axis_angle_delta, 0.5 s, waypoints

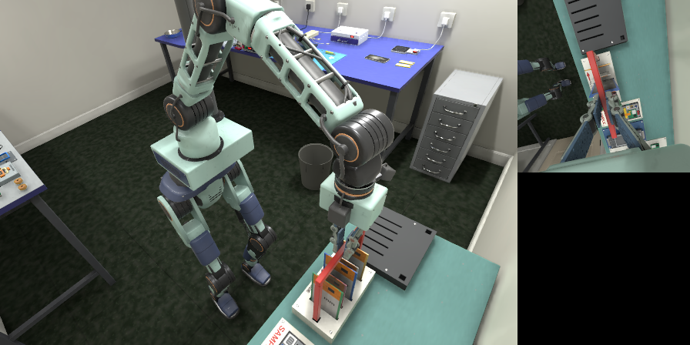R 577 -31 202, 0 -1 -100, 100 5 0, 11. Base. Camera 733 -361 746, -57 47 -67, 71 70 -10

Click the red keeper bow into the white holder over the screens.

position: 0.0 0.0 -1.3; gripper: 0.0
